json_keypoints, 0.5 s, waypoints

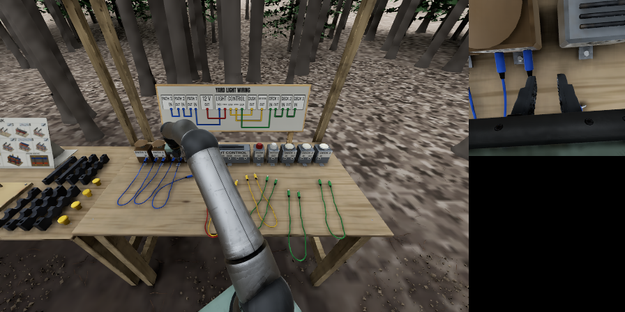R 755 -39 74, 23 -14 -96, -54 -84 -1, 26. Head -33 39. Camera 5 104 665, 65 -42 -63, -54 -84 0
{"arm": {"points": [726.5, -21.4, 189.2, 767.1, -19.0, 73.9, 742.2, -58.1, 73.7]}, "head": [-0.572, 0.678]}

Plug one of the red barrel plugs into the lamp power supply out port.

{"arm": {"points": [546.0, -88.4, 173.5, 584.8, -82.4, 57.7, 562.9, -124.0, 57.8]}, "head": [-0.574, 0.678]}
